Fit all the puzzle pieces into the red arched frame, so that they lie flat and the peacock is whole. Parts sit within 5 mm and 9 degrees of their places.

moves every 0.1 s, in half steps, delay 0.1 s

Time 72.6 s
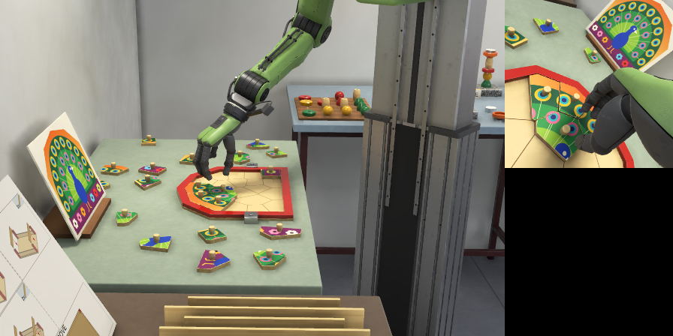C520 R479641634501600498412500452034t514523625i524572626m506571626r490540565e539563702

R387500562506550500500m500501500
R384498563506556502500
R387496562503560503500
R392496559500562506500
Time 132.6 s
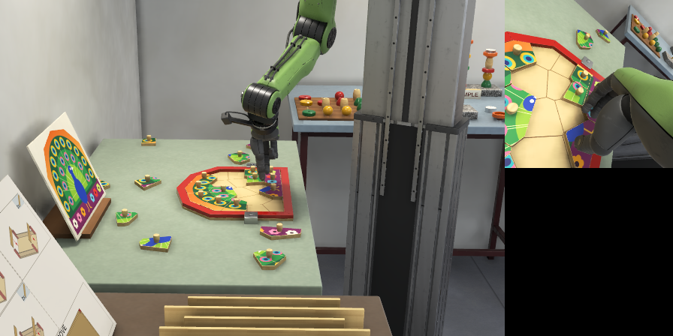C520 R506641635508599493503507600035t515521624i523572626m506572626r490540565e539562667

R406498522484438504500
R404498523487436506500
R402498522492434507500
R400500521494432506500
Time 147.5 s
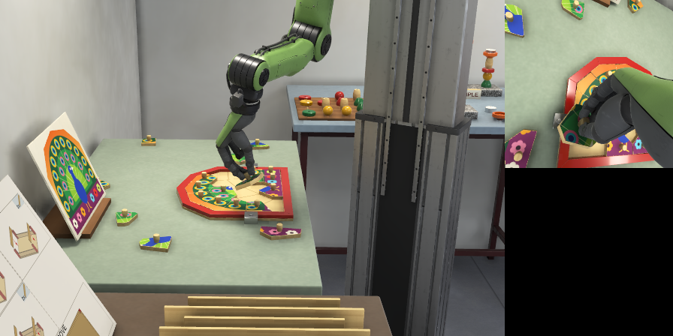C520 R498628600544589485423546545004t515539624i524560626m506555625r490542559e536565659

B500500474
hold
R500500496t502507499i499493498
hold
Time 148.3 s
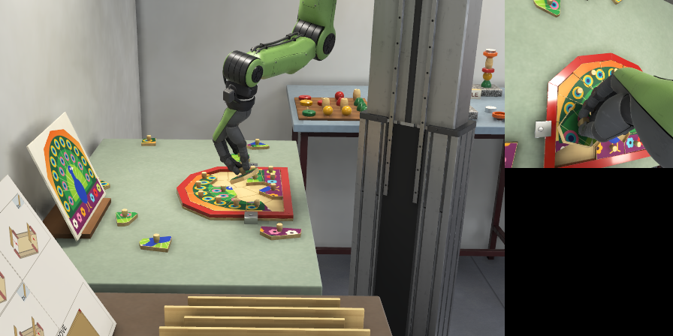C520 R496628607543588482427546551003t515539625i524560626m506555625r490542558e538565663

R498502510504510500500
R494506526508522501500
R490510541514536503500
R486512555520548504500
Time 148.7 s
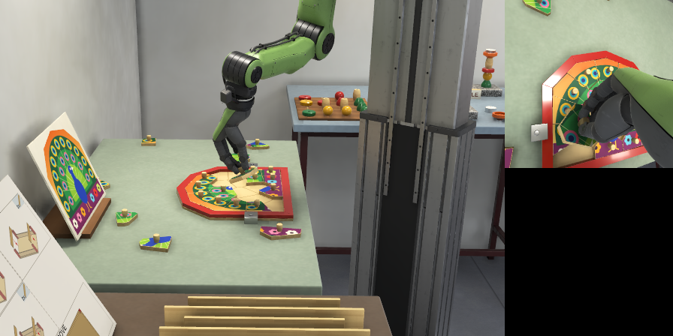C520 R495628610541589481431544558003t515539625i524560626m506555625r490541558e538564664

R482512564526558506500
R482514566527562509500t501507498
R481514568530562512500m500500499r499501500
R481514568531562515500r499501499
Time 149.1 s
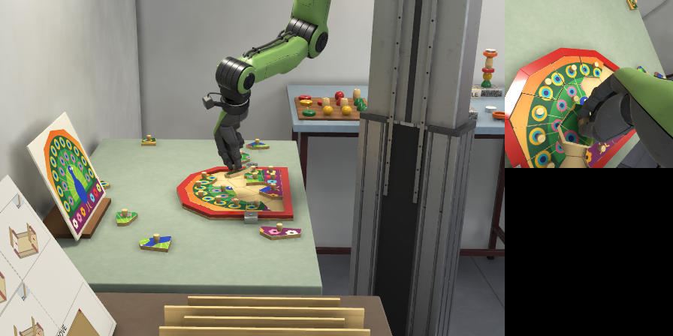C520 R492631623529594482460529587003t515539625i524560626m506555625r490541558e534564666

R482514566532560517500t502507498
R483512562531556519500
R485512557529552518500
R486516544524540516500
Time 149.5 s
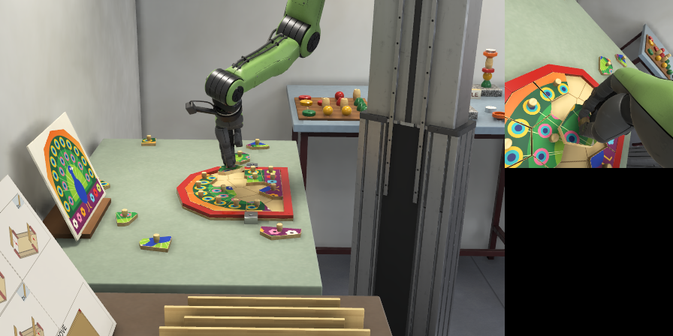C520 R487635637512599495501505600003t515539625i524560626m506555624r489542557e529563666

R490520535519530512500
R493524521510518506500
R497528507503508503500
R499526502
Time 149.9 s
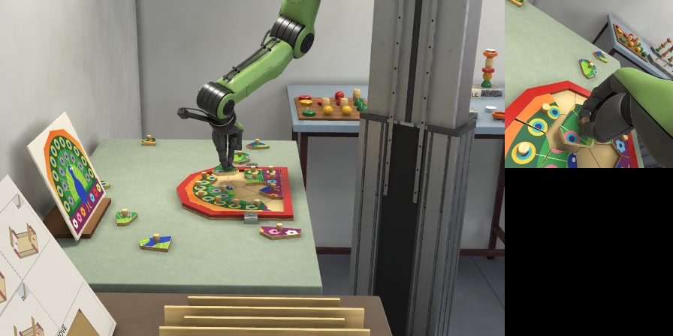C520 R485639645503600507524492597003t515539625i524560626m506555624r489542557e525563663

R500520500498500499500
hold
R502504501
hold
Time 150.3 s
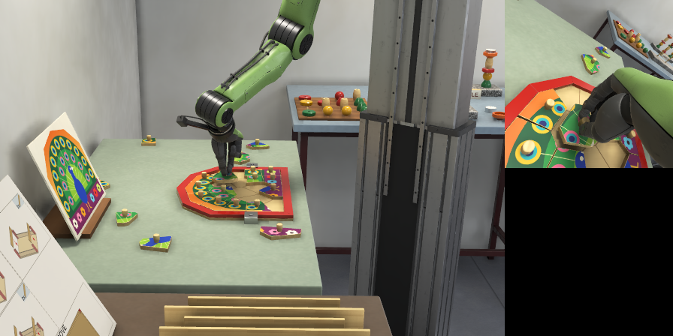C520 R485644645503600507525493596003t515539625i524560626m506555624r489542557e525563661

hold
hold
hold
R498502499497500503500
R498506499493498508500
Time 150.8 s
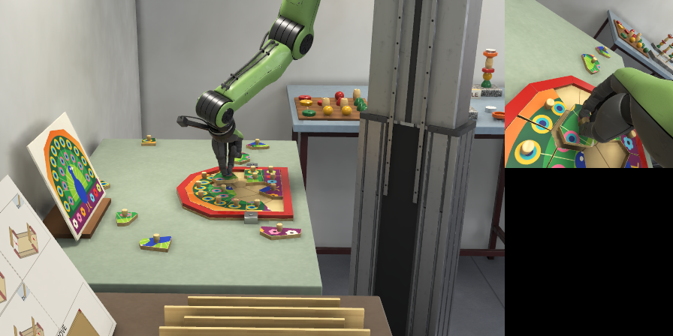C520 R485644645503600506525493597003t515539625i524560626m506555624r489542557e525563661

R498506499
R500508500
R498508499
R496510498
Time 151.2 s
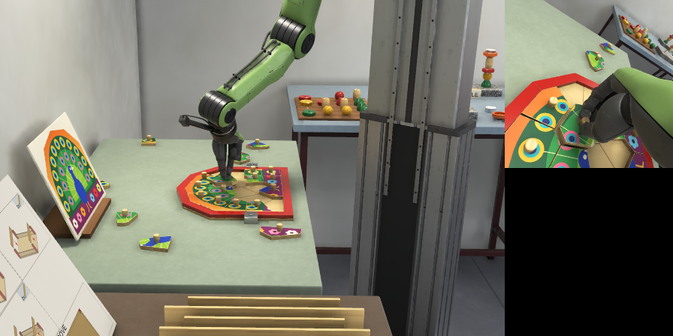C520 R485646645500600503525497597003t515539625i524560626m506555624r489542557e526563662

R497508497
R499506497498500499500
R498504499
R500502500
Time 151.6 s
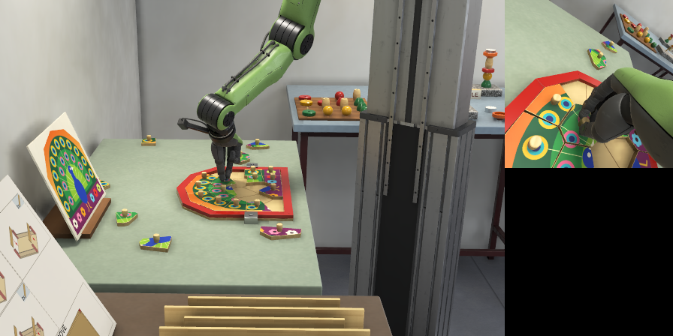C520 R484647645500600502525498597003t515539625i524560626m506555624r489542557e525564661

R500502500
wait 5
R502500501500500500500
hold
hold
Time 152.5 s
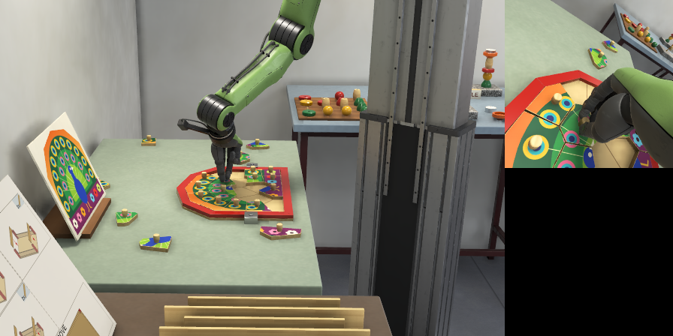C520 R484648645500600502525498597003t515539625i524560626m506555624r489542557e525564661

hold
Rt501504499i499496499
R500500500t500499500i500499500
Rt500498500i500502500m500502500
R500498500t500497500i500503500m500503500
R500490500t500497500i500504500m500505500
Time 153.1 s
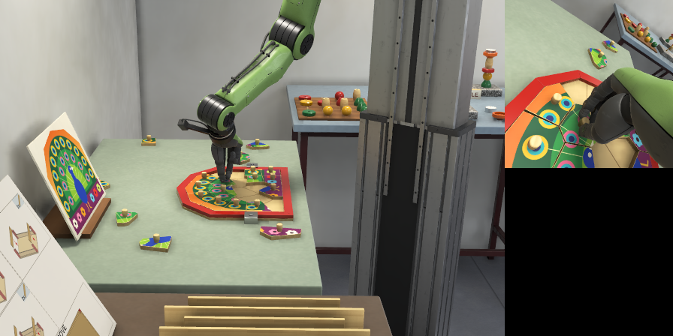C520 R484648645500600502525498597006t515537625i524561626m506556624r489542557e525564661

R500480500502500501500t500491500i500507500m500508501r500499502
R494472500503500503500t500485500i499511500m500514501r500499505
R482468497502502505500i499507500m500511501r500499505
R456476491505508509500i500503499r501499505
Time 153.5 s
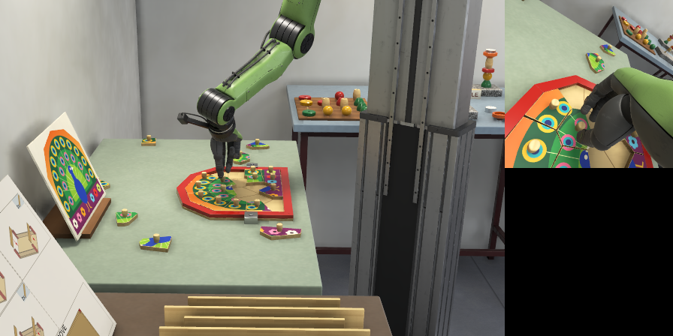C520 R483643645498600504525497597028t515526625i524571626m506568625r489541561e525563663

R431488485505514513500i500500499r501499504
R417496481505518515500
R416500483503518514500
R440500488500512511500r500500501
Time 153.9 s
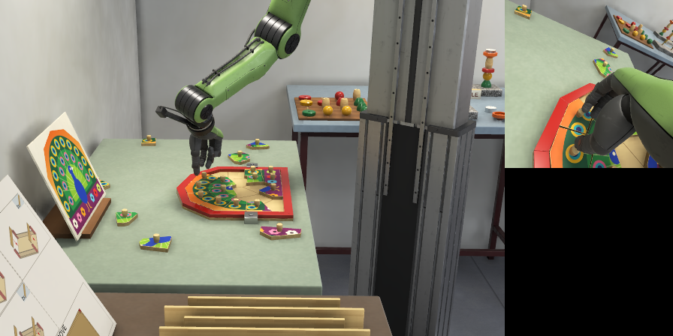C520 R468641642490599507535497593035t515521625i524572625m506571625r490540565e516562657

R468498493500506506500
hold
R497498501
hold
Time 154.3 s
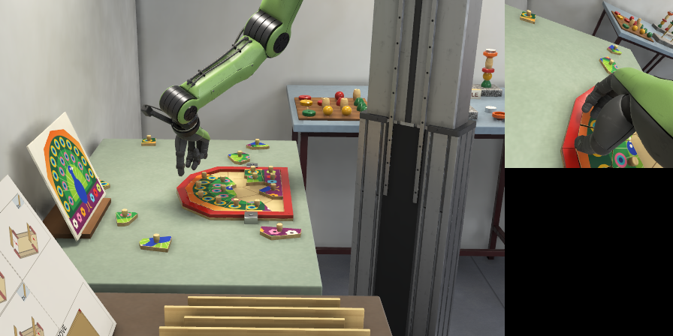C520 R461641641486599508539498592035t515521625i524572625m506571625r490540566e510560651

hold
B500500499
B500500494
B500500484
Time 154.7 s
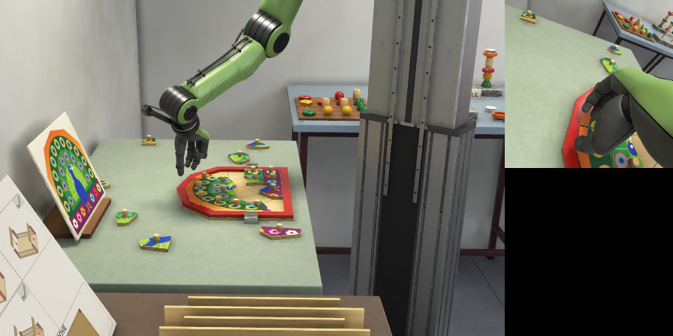C520 R461641641486599508539498592035t515521625i524572625m506571625r490540566e510560651

R500500500500502500500 B500500471
B500500460
R501500503 B500500451
R501500503500500500500 B500500442
